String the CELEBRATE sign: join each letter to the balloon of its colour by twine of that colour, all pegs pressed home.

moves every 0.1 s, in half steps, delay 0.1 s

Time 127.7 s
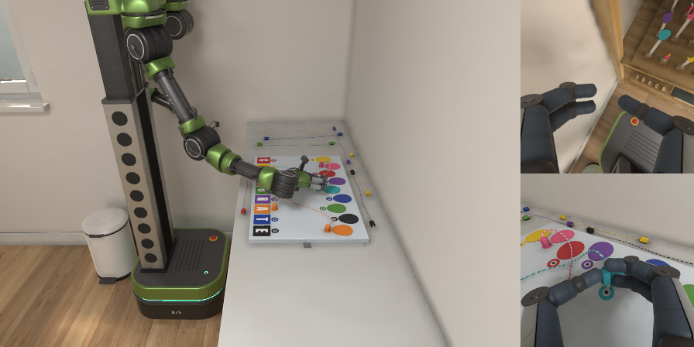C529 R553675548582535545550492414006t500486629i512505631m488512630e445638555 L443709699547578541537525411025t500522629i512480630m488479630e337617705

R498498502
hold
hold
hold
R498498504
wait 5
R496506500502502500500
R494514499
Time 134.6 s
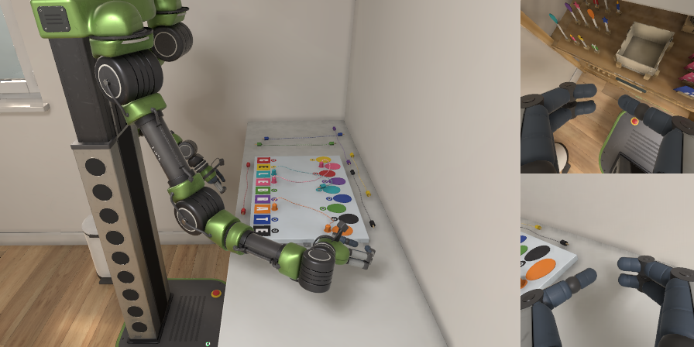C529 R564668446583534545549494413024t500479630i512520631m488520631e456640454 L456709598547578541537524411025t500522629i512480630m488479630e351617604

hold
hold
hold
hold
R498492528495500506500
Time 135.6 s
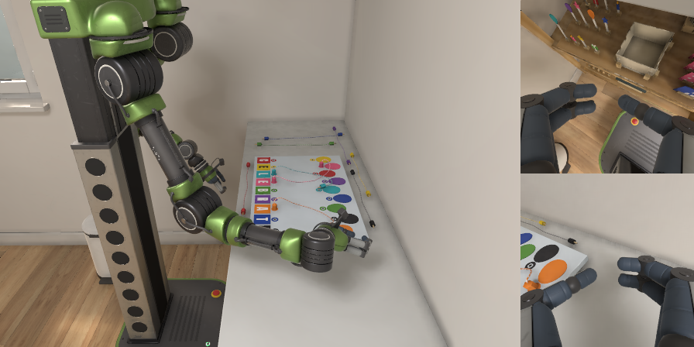C529 R564666459578546543551494414024t500479630i512520631m488520631e453643463 L457709597547578541537525411025t500522629i512480630m488479630e351617603

R493484648479498534500
R493490648479498534500
R495494646479496534500
R495496646477496534500
R497500648477494534500
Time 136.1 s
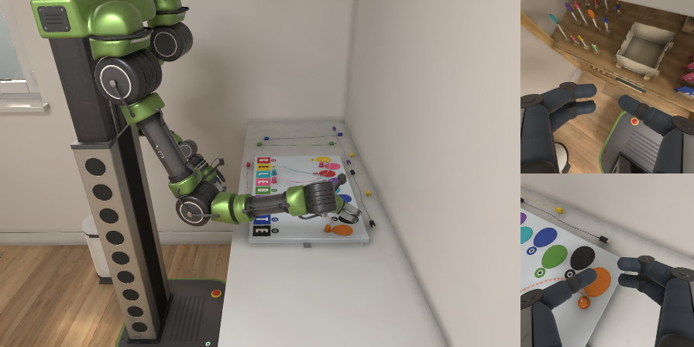C529 R562664487564568535553494416024t500479630i512520631m488520631e455644473 L457709598547578541537525411025t500522629i512480630m488479630e351617603

R497502648475492536500
R497508646475492538500
R497510644475490538500
R496514640472488540500
R492516636472486540500
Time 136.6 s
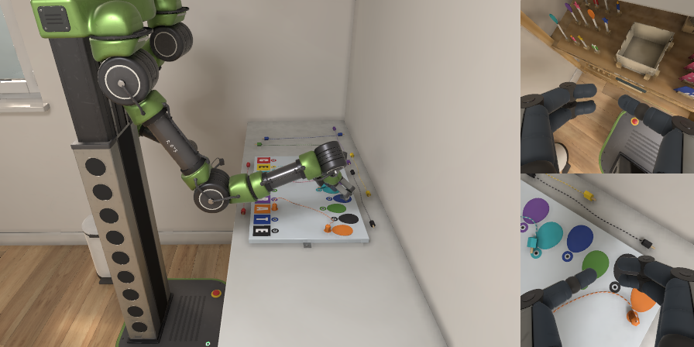C529 R562666516543587524559493420024t500479630i512520631m488520631e467639484 L457709598547578541537525411025t500522629i512480630m488479630e351617603

R491518626473486538500
R488520617473484538500
R487522605473482536500
R484522595473480536500
R481520581475480532500
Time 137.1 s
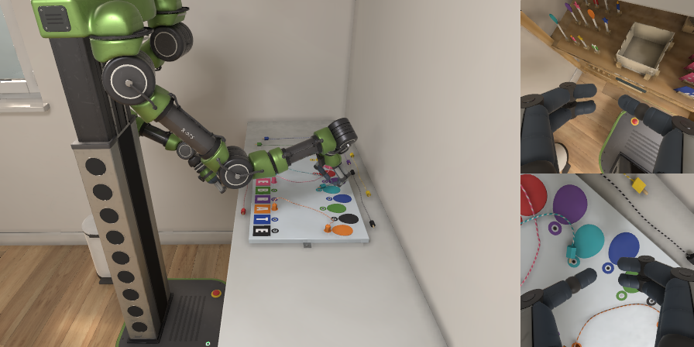C529 R560670537519597511568495426024t500479630i512520631m488520631e478629496 L457709598547578541537525411025t500522629i512480630m488479630e351617603

R478514566477480528500
R478510550482484523500
R479504536486486519500
R484502521491492511500
hold
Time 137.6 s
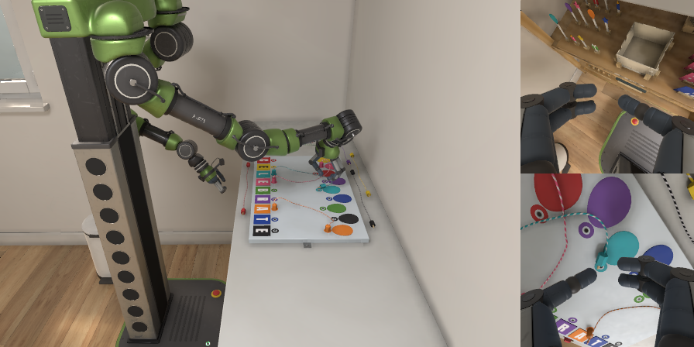C529 R555674550499600497577499436024t500479630i512520631m488520631e490612509 L457709598547578541537524411025t500522629i512480630m488479630e351617604

hold
hold
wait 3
R498498496
hold
hold
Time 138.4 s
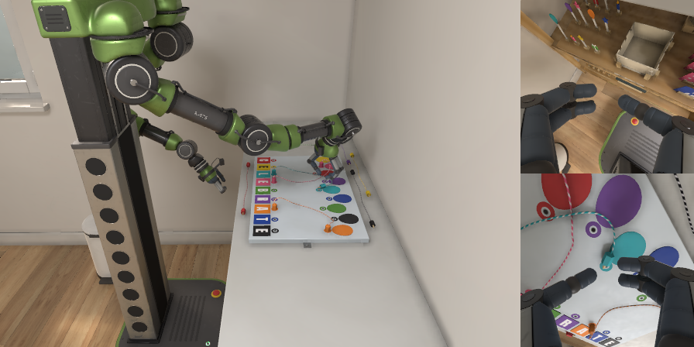C529 R555674551498600495578499437024t500479630i512520631m488520631e490612510 L457709598547578541537524411025t500522629i512480630m488479630e351617604

R498498496
hold
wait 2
R498500498500512500500
R498500498500524500500
R498502498500534500500
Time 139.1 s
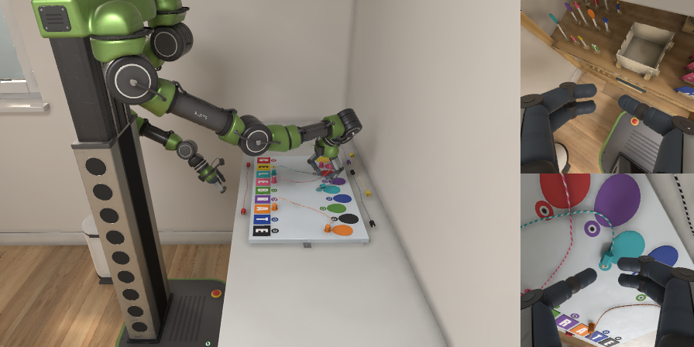C529 R555674551497600495576499435024t500479630i512520631m488520631e490613509 L457709598547578541537524411025t500522629i512480630m488479630e351617604

R498506498500536500500
R500522498500528500500
R498540500
R498550500
R498548500
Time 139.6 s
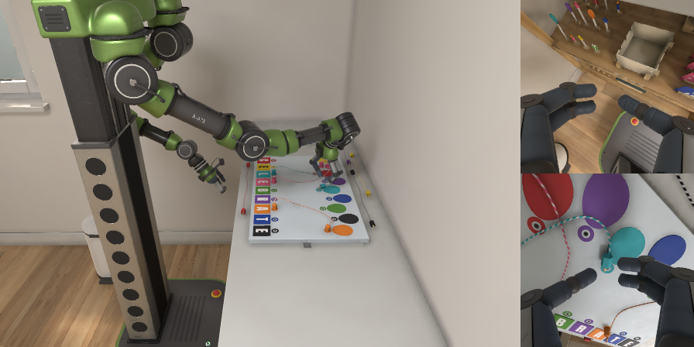C529 R555678551496600496563499422024t500479630i512520631m488520631e488615508 L457709598547578541537525411025t500522629i512480630m488479630e351617604

R498538500
R498528498
R498520498
R498514498
hold
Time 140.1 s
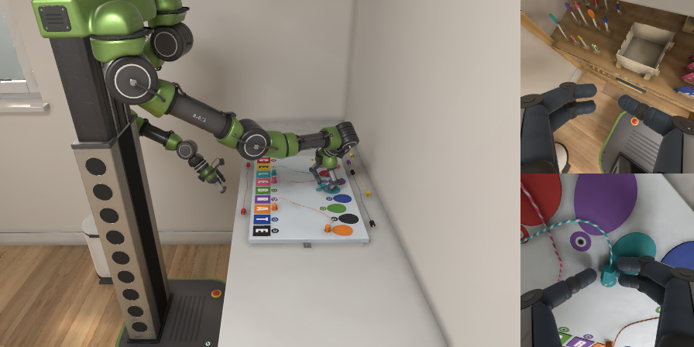C529 R555685551496600496563499422024t500479630i512520631m488520631e489614508 L457709598547578541537524411025t500522629i512480630m488479630e351617604

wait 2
Ri500501501
Rt500499500
hold
Rt500504500i500497501m500495500
Ri500496501
Ri500496501m500495500
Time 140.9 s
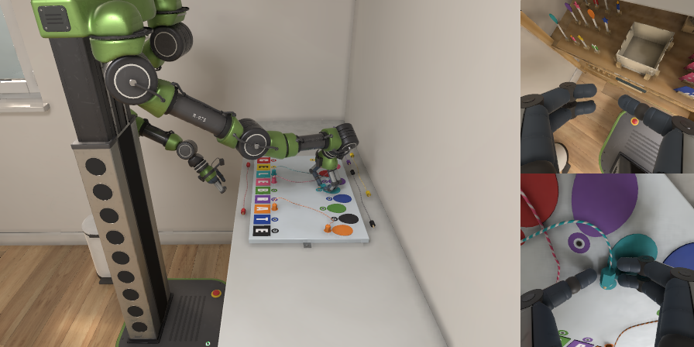C529 R555685551497600496563499422019t500481629i512518630m488517631e489614508 L457709598547578541537525411025t500522629i512480630m488479630e351617604

Rt500505500i500496500m500495499
R496502500500500500500i500496501m500495500
Rt500505500i500496501m500495500
Rt500499500i500496501m500501500
Rt500499500i500495500m500501499
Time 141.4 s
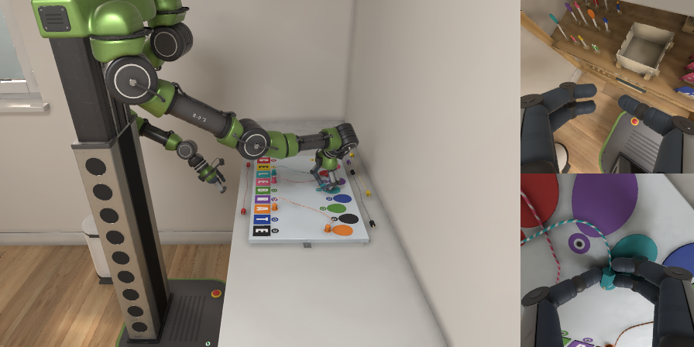C529 R555685551497600496562499422010t500485630i512513630m488513631e489614508 L457709598547578541537524411025t500522629i512480630m488479630e351617604

Ri500495500
Ri500495501
hold
Ri500496500
Ri500495500
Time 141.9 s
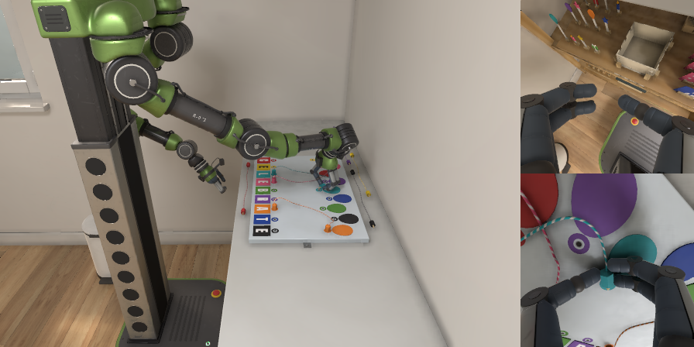C529 R555685551497600496562499422010t500484630i512508630m488514630e489614508 L457709598547578541537525411025t500522629i512480630m488479630e351617604

hold
Ri500495500
Rt500501499i500499500
Rt500504498i500499499m500498499
Rt500505498i500498499m500497499
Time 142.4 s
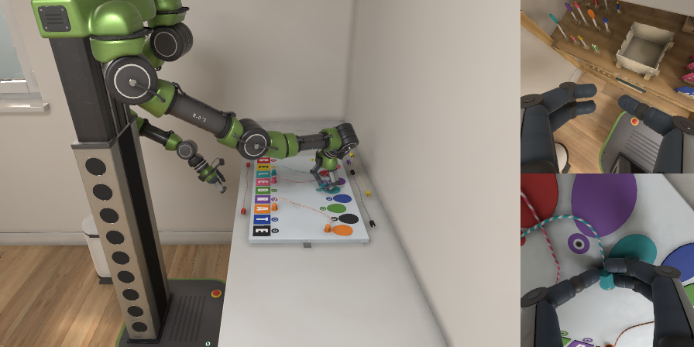C529 R555685551497600496562499422009t500484629i512506630m488514630e489614508 L457709598547578541537525411025t500522629i512480630m488479630e351617604

R496500498t500505498i500498499
R496492498
R496484498500500500500
R496478500504500496500
R496476504509498491500
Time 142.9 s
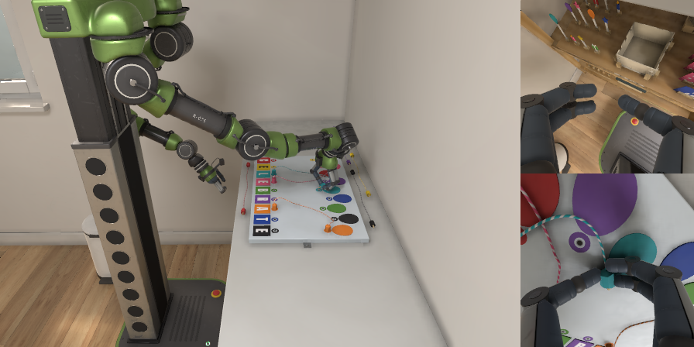C529 R555684551497600496562499422008t500485629i512506630m488514630e488615508 L457709598547578541537524411025t500522629i512480630m488479630e351617604

R490474503516498483500
R486468505522496478500
R478462504527496470500
R473456506531494467500
R471456506533494463500
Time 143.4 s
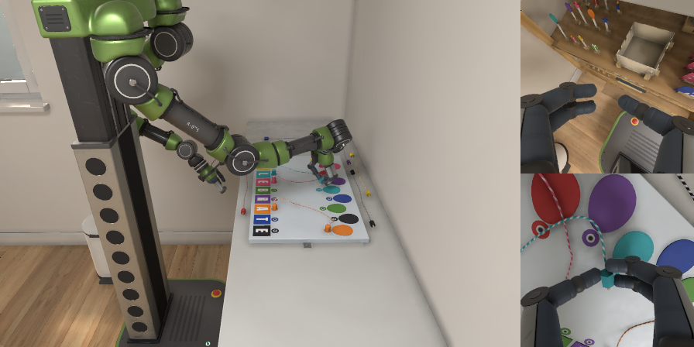C529 R553678552512599510564500423008t500485629i512506630m488514630e477628502 L457709598547578541537524411025t500522629i512480630m488479630e351617604

R473456508533494463500
R475460508533496463500
R477462506533496463500
R482468502534496461500
R486474499532496461500
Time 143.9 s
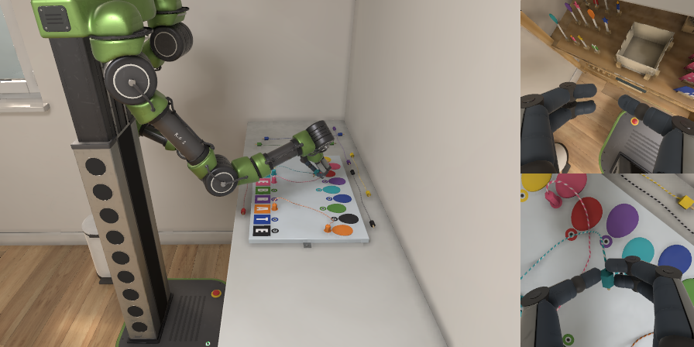C529 R549670554535588532567500426008t500485629i512506630m488514630e462640495 L457709598547578541537525411025t500522629i512480630m488479630e351617604

R493482491532496461500
R499490484532498461500
R506500476532500459500
R510508473530500458500
R513520471530500458500
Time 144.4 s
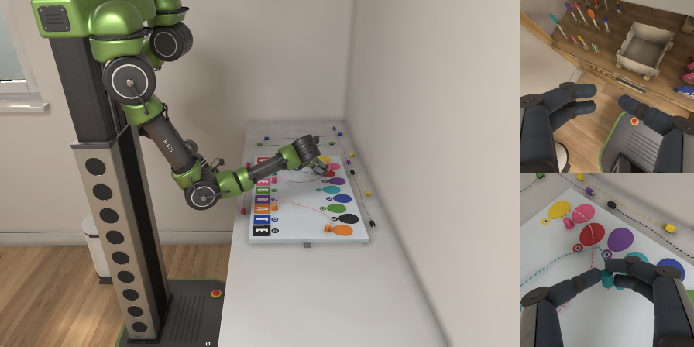C529 R550668552556567549568498426008t500485629i512506630m488514630e449646489 L456709598547578541537524411025t500522629i512480630m488479630e351617604

R512526473528502458500
R510534477528502460500
R505536484523504464500
R503534488519504470500
R501530490514504477500
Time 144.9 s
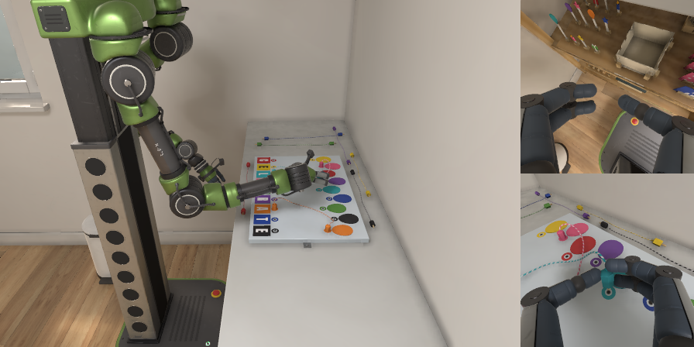C529 R552673548570541558566494425008t500485629i512506630m488514630e440649485 L456709598547578541537525411025t500522629i512480630m488479630e351617604

hold
R499510494505502492500
hold
hold
hold
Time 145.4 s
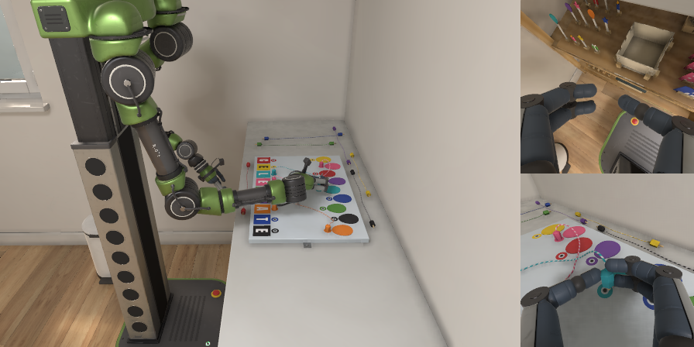C529 R552675547573534558564492424008t500485629i512506630m488514630e438649484 L456709598547578541537525411025t500522629i512480630m488479630e351617604

R500498500
hold
hold
hold
R500500502
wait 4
R496506502506502505500
R496514504509504507500
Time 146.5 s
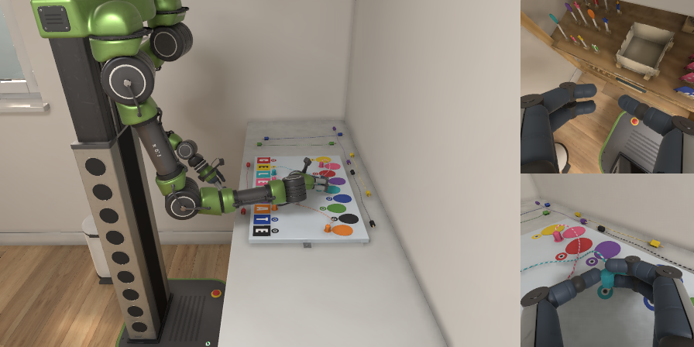C529 R553675548574534558564492424008t500485629i512506630m488514630e439649484 L456709598547578541537525411025t500522629i512480630m488479630e351617604

R495518506509504507500
R499518506
R502514504
R504512504
R502508502
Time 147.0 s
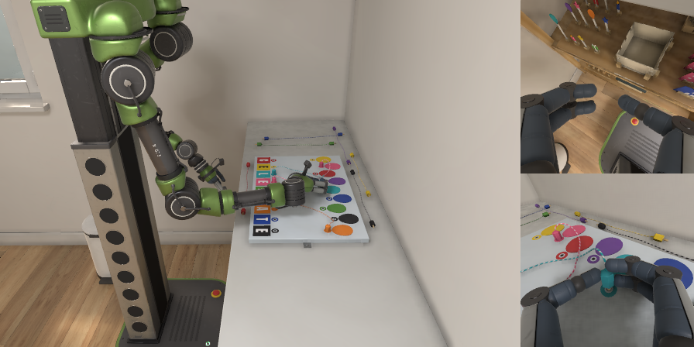C529 R553679549573534559563498422008t500485629i512506630m488514630e439649484 L456709598547578541537525411025t500522629i512480630m488479630e351617604

R500506500
R496506498
R494508495
R492508495
R492510495
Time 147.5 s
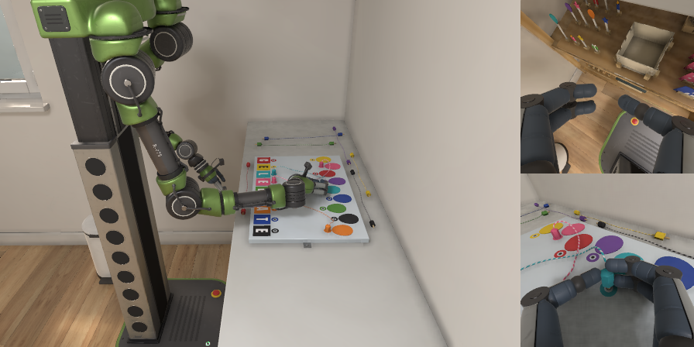C529 R553680549574534559563498422008t500485629i512506630m488514630e439649485 L456709598547578541537525411025t500522629i512480630m488479630e351617604

R492512495i500497499
R494512495
R494512495
R496512496
R496512498
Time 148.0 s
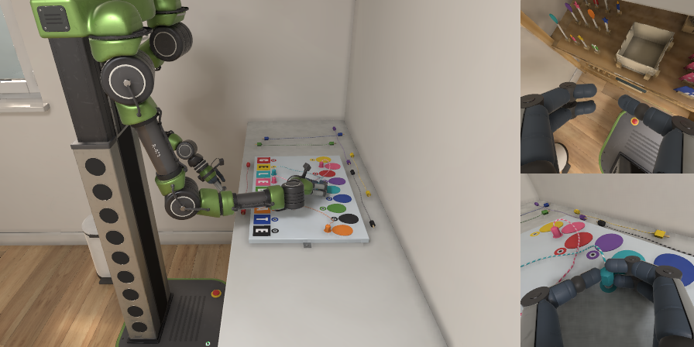C529 R552680548574534559563498422008t500485629i512506630m488514631e439649484 L456709598547578541537524411025t500522629i512480630m488479630e351617604

hold
hold
R498504500
R498498500500500500500t500502499i500500499m500499499
R498494498t500497500i500507501m500503500
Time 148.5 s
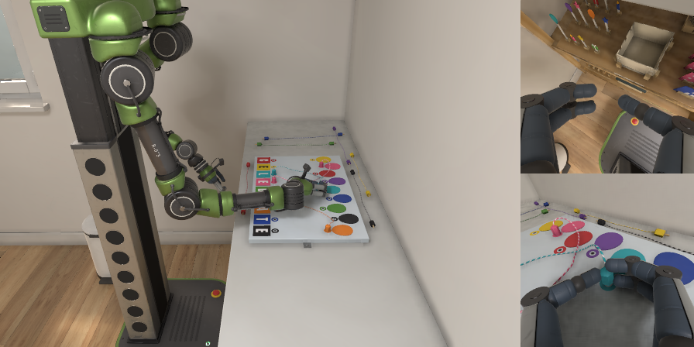C529 R552681548574534559563498422008t500485629i512506630m488514631e438649484 L456709598547578541537524411025t500522629i512480630m488479630e351617604

R498488500t500494501i500513501m500506500
R496468504492498505500t500494500i500513500m500506500
R493450509483496511500t500495500i500509500
R486450521477496516500t500498500
R481466528474496518500
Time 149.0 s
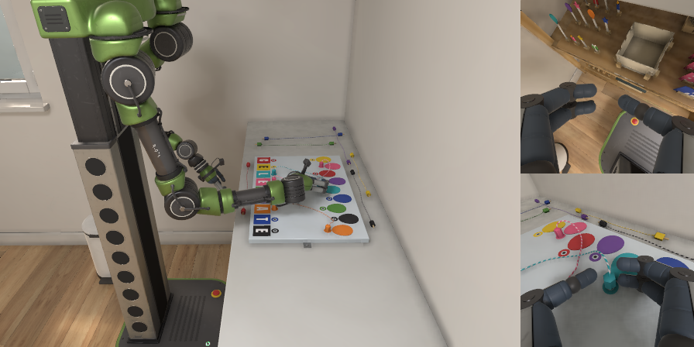C529 R551675550571541557564495423025t500479629i512520631m488520631e438649485 L456709598547578541537525411025t500522629i512480630m488479630e351617604

R486490527481498514500
R490510517
R497526506
R502532498
R504532498
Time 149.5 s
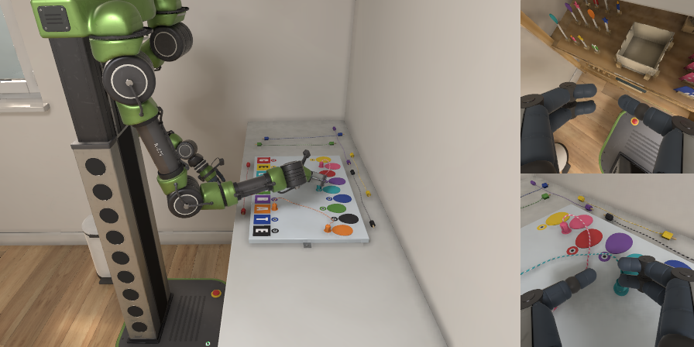C529 R549676553568549554565493424025t500479629i512521631m488520629e440649486 L456709598547578541537525411025t500522629i512480630m488479630e351617604

R506528499
R505528494
R503526492m500503504
R497526492m500504506
R491524493m500506507
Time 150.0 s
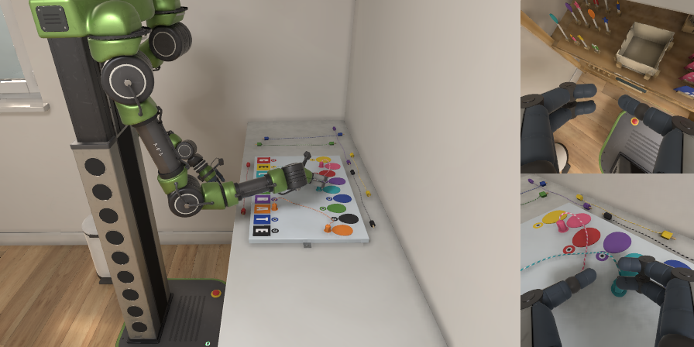C529 R550677552568549554565492425023t500479629i512521631m488517626e441649486 L456709598547578541538524411025t500522629i512480630m488479630e351617604

R490522499m500507508
R494516503m500507507
R500518504m500507506
R504518502m500507506
hold
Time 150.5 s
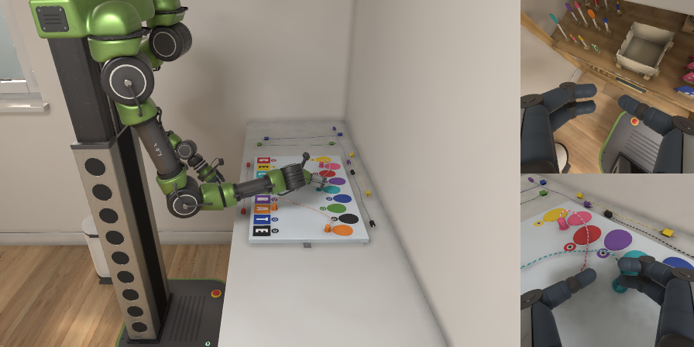C529 R549677552568550553565492424025t500479629i512521631m488520629e440649486 L456709598547578541537524411025t500522629i512480630m488479630e351617604

Rm500507506
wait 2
R502506500m500508507
R498496498500500500500
R491490493m500509507
R485484487
R476470478
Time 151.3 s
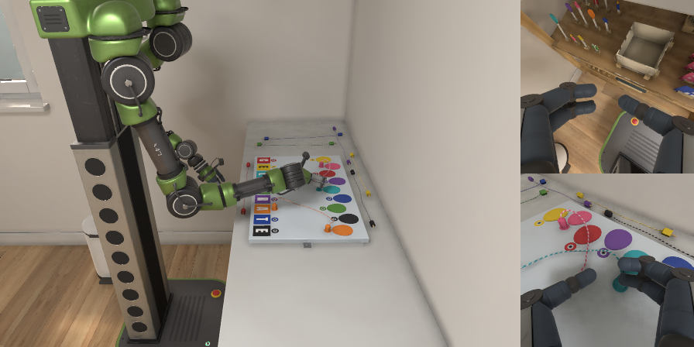C529 R548677552568550553565492424025t500479629i512521631m488521633e439649486 L456709598547578541537524411025t500522629i512480630m488479630e351617604

R470456473500500500500m500505501
R468446481497504510500m500497496
R470444495492506521500m500494495
R473446512487510531500m500494496
R474450524485514537500m500496498
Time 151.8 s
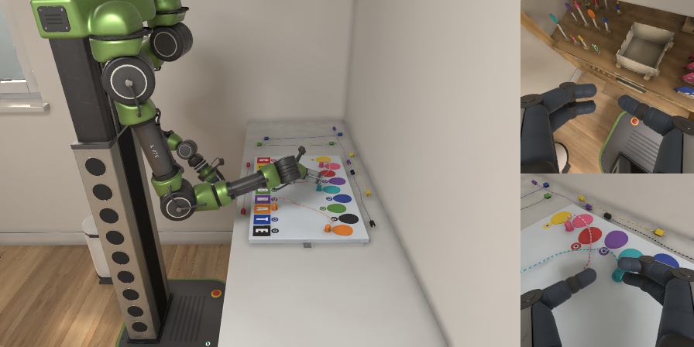C529 R543668549566555551564494423026t500479629i512521631m488523632e436650485 L456709598547578541537525411025t500522629i512480630m488479630e351617604

R471458536482516541500m500498499
R466466545482516543500
R463474553482516543500
R461484557482518545500
R463490559482518543500
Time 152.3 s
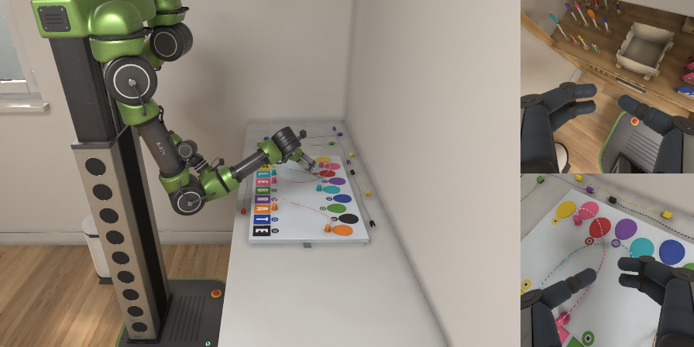C529 R537662556552577537556501417025t500479629i512521631m488521631e443648491 L456709598547578541537525411025t500522629i512480630m488479630e351617603

R463496559480518542500
R465500559480518542500
R465504559480518542500
R465508559480520542500
R465510559480520540500
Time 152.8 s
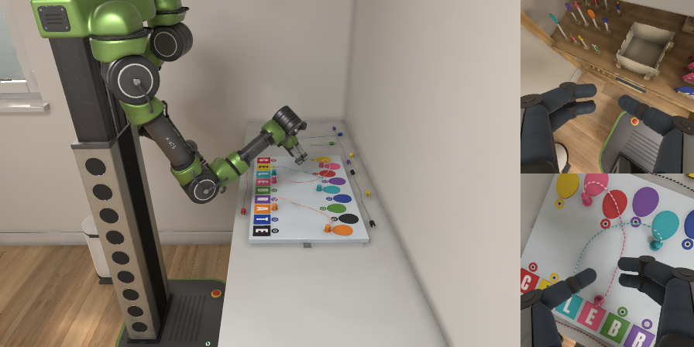C529 R530662566534592522546504411025t500479629i512521631m488521631e450644498 L456709598547578541537525411025t500522629i512480630m488479630e351617603

R465514557478520540500
R465516555478520540500
R470516550481518536500
R472516544483516533500
R477514536486514527500
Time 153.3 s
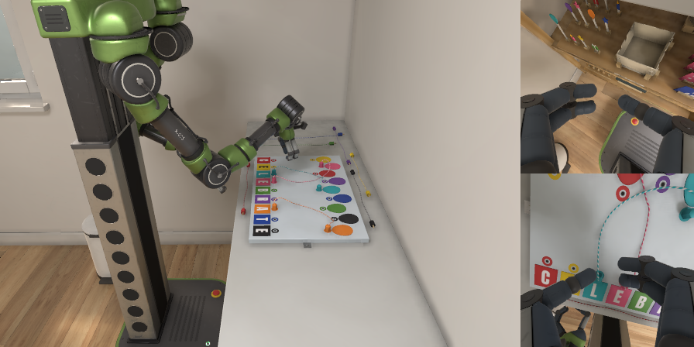C529 R523665578507600504531501405025t500479629i512521631m488521631e459637511 L457709598547578541537524411025t500522629i512480630m488479630e351617603

R482510526488510521500
R486506517
R493502507497504506500
R496500502
hold
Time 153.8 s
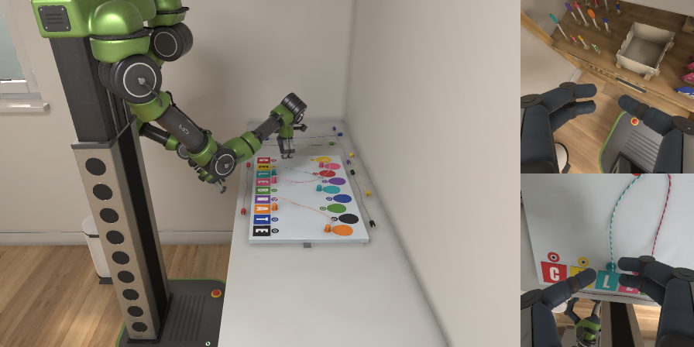C529 R520667583496600497526498403025t500479629i512521631m488521631e462634515 L457709598547578541537524411025t500522629i512480630m488479630e351617604

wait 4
R498500496
hold
hold
B500502500
B498508500
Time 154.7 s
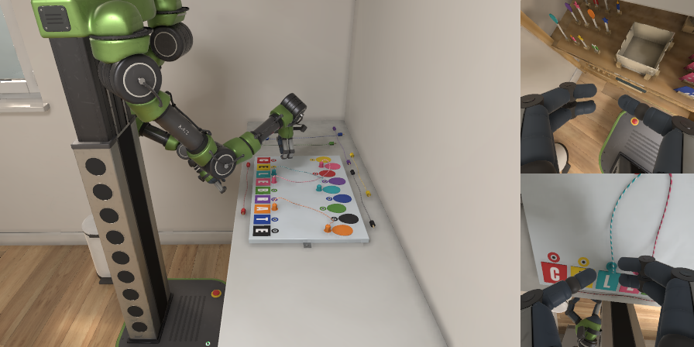C529 R519667582496600498525499403025t500479629i512521631m488521631e462634514 L457709598547578541537524411025t500522629i512480630m488479630e351617604

B496518500
B494528500
B493538501
B491545501
B490552501
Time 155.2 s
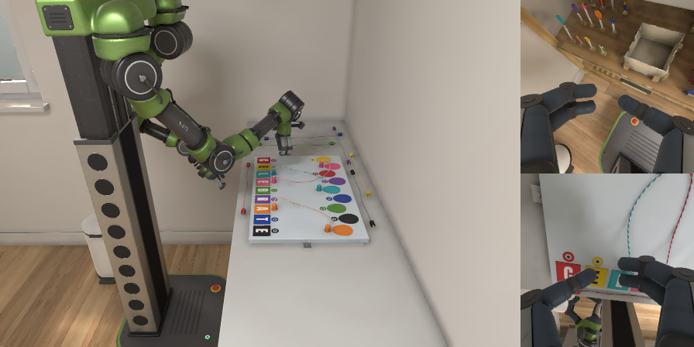C529 R517667595496600498526499403025t500479629i512521631m488521631e459634530 L454709610547578541538525411025t500522629i512480630m488479630e348617619

B488557501
B488562501
B487564501
B487565501
B486565501
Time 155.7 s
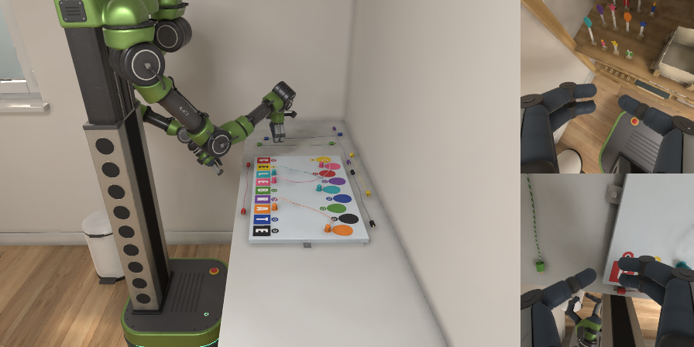C529 R512667627496600498526499403025t500479629i512521631m488521631e454634562 L449709642547578541538525411025t500522629i512480630m488479630e343617651

B487563501
B488559501
B490554501
B491548501
B492541501
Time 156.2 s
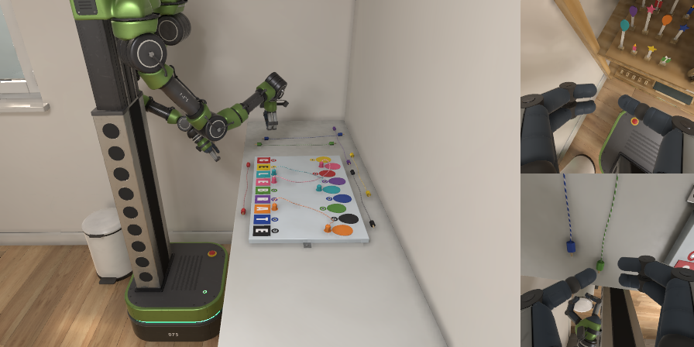C529 R506667659496600497526499404025t500479629i512521631m488521631e449634592 L443709673547578541538524411025t500522629i512480630m488479630e337617680

B493533501
B495524500
B497514500
hold
hold
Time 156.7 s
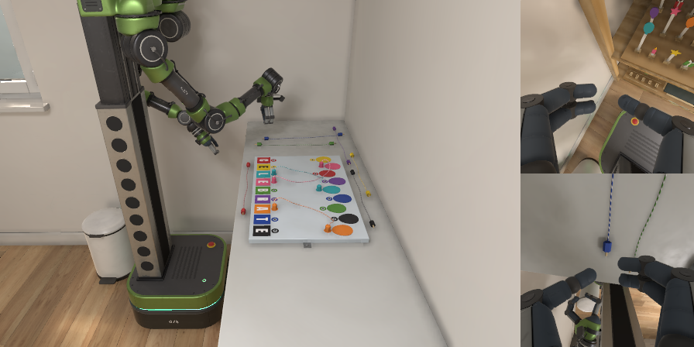C529 R504667672496600497526498404025t500479629i512521631m488521631e447634603 L441709687547578541538524411025t500522629i512480630m488479630e335617691

hold
hold
hold
hold
hold
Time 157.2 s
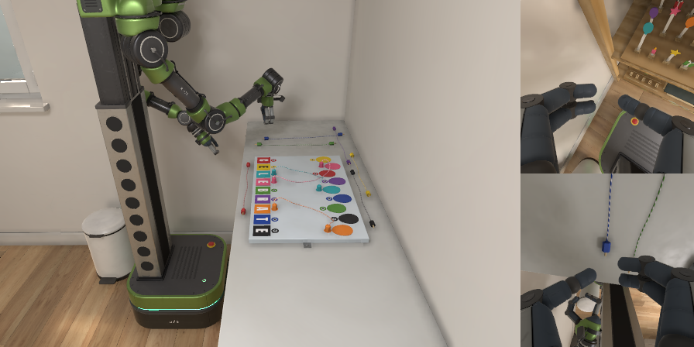C529 R504667671496600498526499404025t500479629i512521631m488521631e447634603 L441709686547578542538525411025t500522629i512480630m488479630e335617691

hold
hold
R500528496500498500500
R504556498500496500500
R506582499500494500500
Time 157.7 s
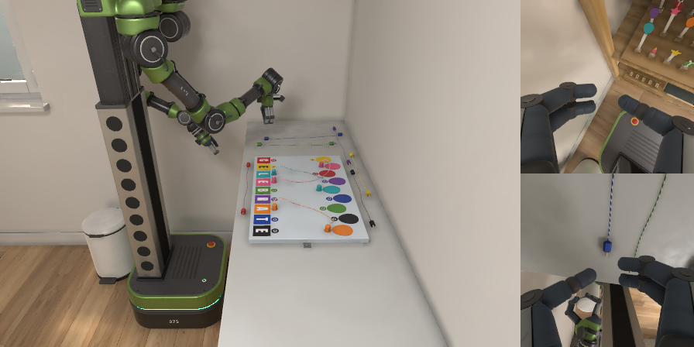C529 R504669671496600497527499404025t500479629i512521631m488521631e447634603 L441709686547578542538525411025t500522629i512480630m488479630e335617691

R506588499500494500500
R504584496
R502576496
R500558496
R498540498
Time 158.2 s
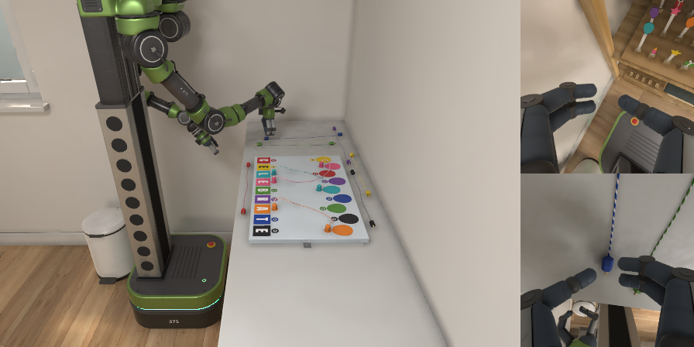C529 R505685671495600497530498405025t500479629i512521631m488521631e446635602 L441709686547578542538524411025t500522629i512480630m488479630e335617691

R498524498
R498516498
hold
hold
hold
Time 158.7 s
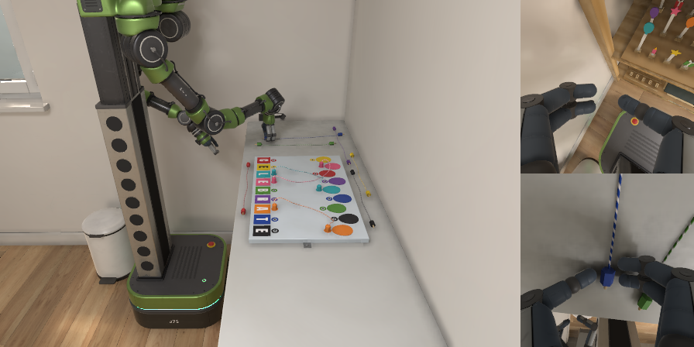C529 R505690671495600497530499405025t500479629i512521631m488521631e446635602 L441709686547578542538524411025t500522629i512480630m488479630e335617691

Rt500504500i500496500m500495500
Ri500495500
Rt500505500i500495500m500495500
Rt500504501i500495500m500495500
Rt500504501i500495500m500495500
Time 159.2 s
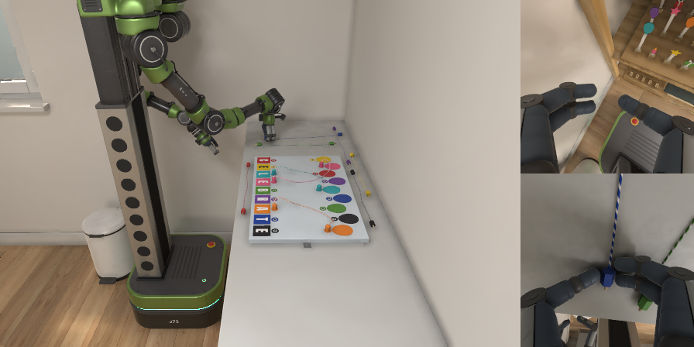C529 R505690671496600497530499405016t500483629i512516631m488516631e446635602 L441709686547578542538524411025t500522629i512480630m488479630e335617691

R498500498t500504501i500495500m500495500
Rt500499500i500495500m500499499
Rt500499500i500495500m500500499
Ri500495500
Ri500495500
